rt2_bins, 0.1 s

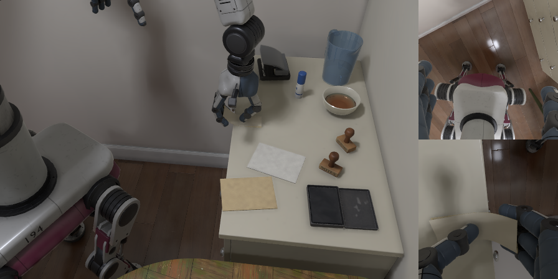R 457 -385 17, -2 5 -100, -47 88 6, 23, tips 0 -21 142, 23 21 145, 0 20 146, -23 21 146. L 459 -17 193, 0 0 -100, 0 -100 0, 126, tips 0 76 145, 23 -74 147, 0 -74 147, -23 -74 147. Camera -167 -784 694, 55 43 -72, 59 -80 -3

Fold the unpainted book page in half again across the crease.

0 129 125 129 138 134 128 222 128 128 128 128 128 128 128 128 128 128 128 128 128 128 128 128 128 128 0 128 128 128 128 128 128 128 128 128 128 128 128
